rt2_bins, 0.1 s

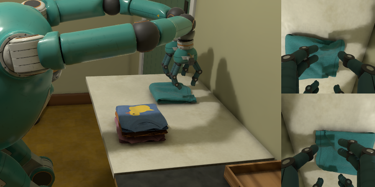R 649 -22 859, 12 0 -99, -99 -1 -12, 40, tips 0 -29 146, 12 28 147, -12 28 147. L 647 84 859, 11 0 -99, 99 2 11, 40, tips 0 29 145, 12 -28 147, -12 -28 146. Base. Camera 135 -1285 1418, 23 88 -41, 97 -23 6

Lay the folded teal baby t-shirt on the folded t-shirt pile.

0 120 128 131 129 132 128 186 128 128 128 128 128 128 128 128 128 120 128 131 128 132 128 187 128 128 128 128 128 128 128 128 128 128 128 128
